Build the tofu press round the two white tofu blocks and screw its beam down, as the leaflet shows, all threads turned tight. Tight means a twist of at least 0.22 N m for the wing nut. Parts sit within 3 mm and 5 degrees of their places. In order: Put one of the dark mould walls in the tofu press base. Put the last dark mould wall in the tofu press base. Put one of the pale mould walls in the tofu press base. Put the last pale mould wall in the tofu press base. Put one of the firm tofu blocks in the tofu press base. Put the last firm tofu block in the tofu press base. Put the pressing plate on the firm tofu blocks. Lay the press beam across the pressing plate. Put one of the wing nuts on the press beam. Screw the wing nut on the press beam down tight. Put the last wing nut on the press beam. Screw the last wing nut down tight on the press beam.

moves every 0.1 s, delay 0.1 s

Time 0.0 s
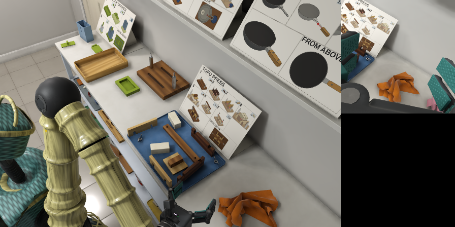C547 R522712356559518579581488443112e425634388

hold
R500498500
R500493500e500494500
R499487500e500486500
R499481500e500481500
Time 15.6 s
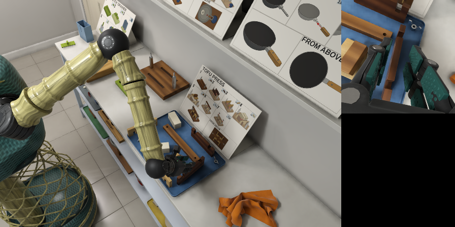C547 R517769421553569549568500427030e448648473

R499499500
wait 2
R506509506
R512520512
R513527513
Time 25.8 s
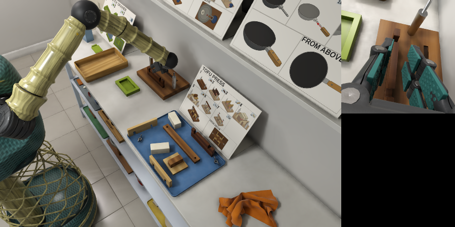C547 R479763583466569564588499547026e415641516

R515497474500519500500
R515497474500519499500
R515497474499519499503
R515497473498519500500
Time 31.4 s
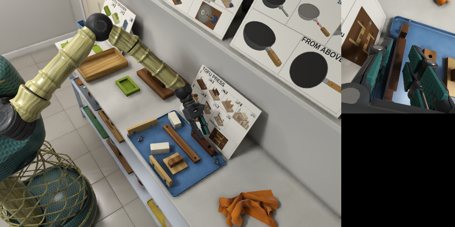C547 R539777469541568439418499443029e426658519

R504515492
R503510496
R500505497499500500500
hold
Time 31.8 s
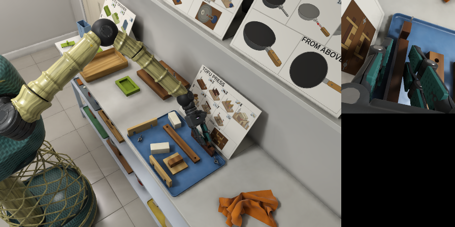C547 R542783465541568439418499443029e430663519

hold
R500499500500500500471
hold
R500500501
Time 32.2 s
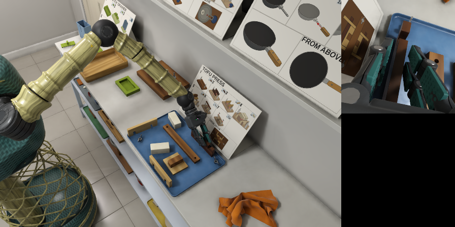C547 R542784464541567438418499443023e430664519

R499500501
hold
hold
hold
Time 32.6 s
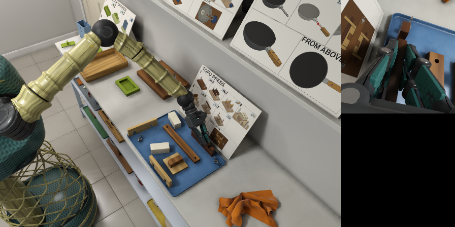C547 R542784464541567438418499443014e430664519

R497487503501502501500
R494475506503505501500
R488469511505510502500
R482472516507515503500
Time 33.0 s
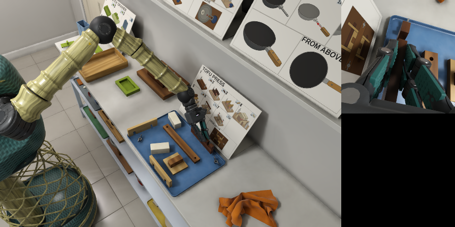C547 R540777466537569438415500448014e429659517

R481474520508517503500
R481475520508517503500
R481475519507517503500
R480476520507518504500
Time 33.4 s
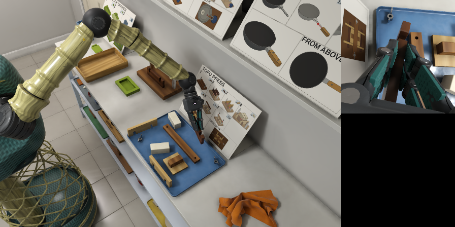C547 R532766474520577440405501470014e426646510

R481477521507518503500
R482478521506518503500
R482478521506518503500
R483479521506518503500e497494496
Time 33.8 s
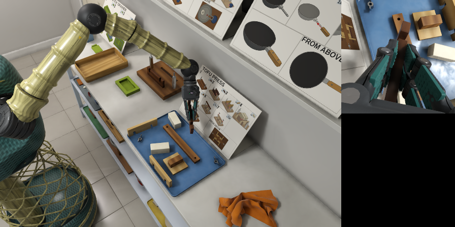C547 R523756483501583444400499496014e424640505

R483480521505518503500e497495497
R483481522504518503500e499496496
R484482522504519504500e501497496
R484483523504519504500e502499497
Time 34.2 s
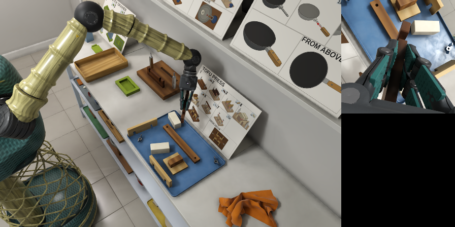C547 R516748493484586452403494523014e422637504

R485484523504518504500e502499497
R485484523503518505500
R486484523503519505500
R486486523503519505500
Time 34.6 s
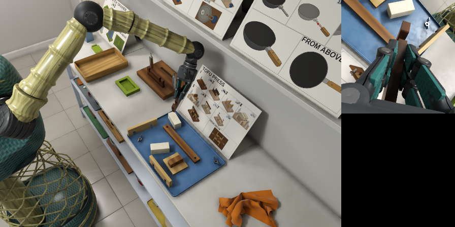C547 R509741503467587463413487548014e422636503

R486487524502518506500
R487488525502518506500
R487488526502518506500
R488489526502518506500
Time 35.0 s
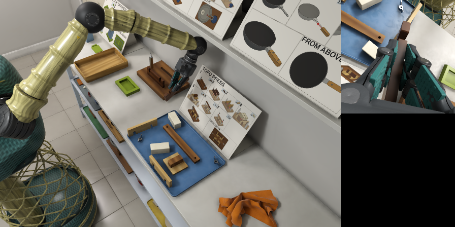C547 R504735513452585477430480569014e424636501

R488490527502518506500e504504500
R488491528502519507500e503504501
R489493529502519507500e503504501
R490494530502518506500
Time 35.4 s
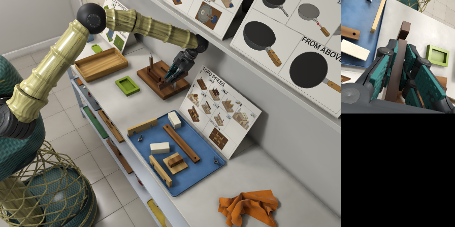C547 R499731525441580493454473584014e425638501

R490495531501518506500
R490496532501518506500
R491498534501518506500
R492499535500519506500
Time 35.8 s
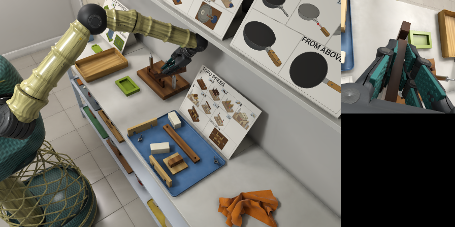C547 R495729539435575511480469593014e425638502

R492501536500519505500e496503508
R493503537500519504500e494503510
R494505538499519504500e495504510
R496506539498519504500e495504511
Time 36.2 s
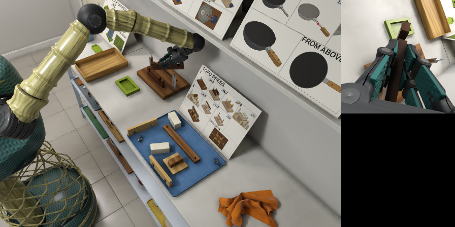C547 R492730555435570529508469595014e424640505

R497509539498519504500e495505512
R498511539497519503500e494506513
R499513539497519503500e494508514
R500514540497518503500e494509515
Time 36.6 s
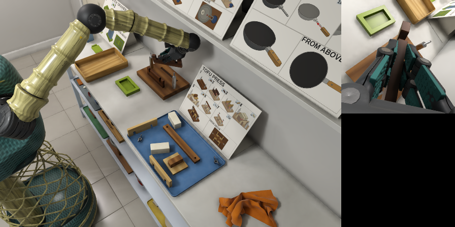C547 R491734571441568543536475590014e422643510

R501517540497519503500e494511517
R502519539497519503500
R502520539497519504500
R504521538497519504500
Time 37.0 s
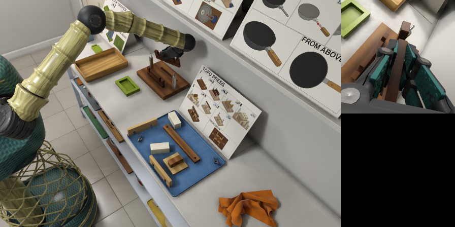C547 R491742588450568554560482578014e420648517

R504528536497518503500
R504536533497516503500e498523518
R503543522498511502500e502526516
R502545511500506500500e506524510
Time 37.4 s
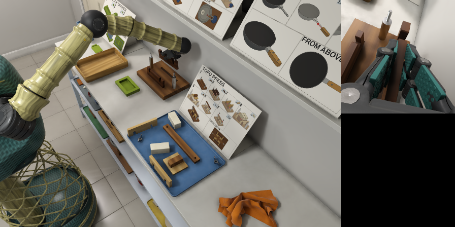C547 R493755603460568561577489563014e419656524

R501540504e508521506
R500532501500501500500e507518504
R500520500
R500511500
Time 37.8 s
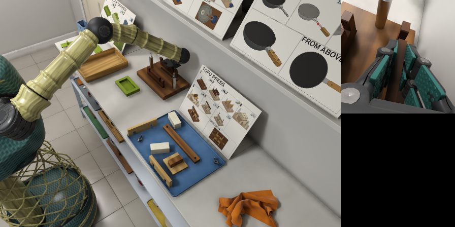C547 R494771605462568562579490560014e422666527

R500505499
hold
R500501499
hold
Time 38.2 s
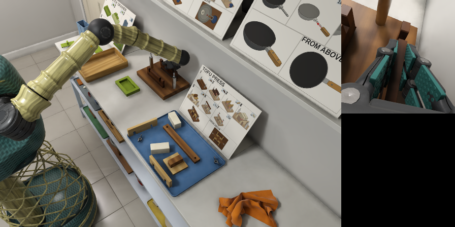C547 R494773604462568562579489560014e423667527

hold
hold
R500503500
R499507501
R499507501
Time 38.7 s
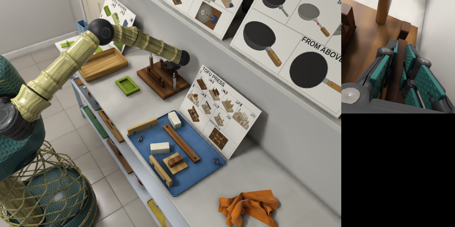C547 R494774604462568562579489560014e423668527

R499505501
R499502502
R498500502
R499501501500500500500
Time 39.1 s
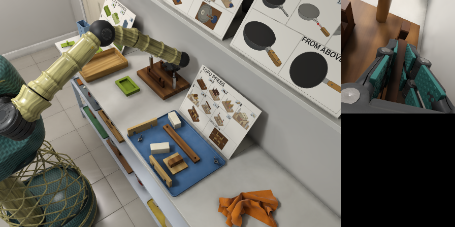C547 R493777605462568563579489560014e424669528

R499501500501500501500
R498501499
R498501498499500502500
R500501500496499504500
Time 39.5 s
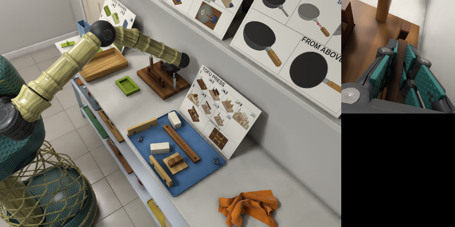C547 R493777605462567564580489559014e425669527

R502501502494500507500
R502502502495500506500
R502503500498500504500
R501501500
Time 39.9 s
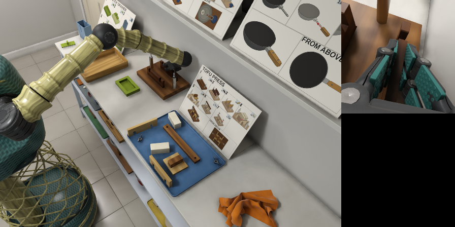C547 R494778605456568559580499560014e427674527

R500501500
hold
hold
R500500500500500500512
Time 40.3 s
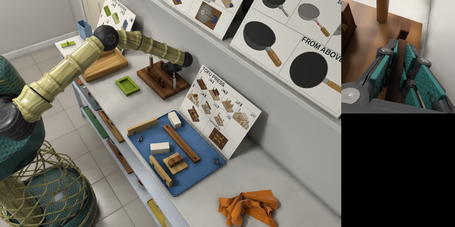C547 R494778605455567559580500560014e428675527

hold
hold
R499500501
hold
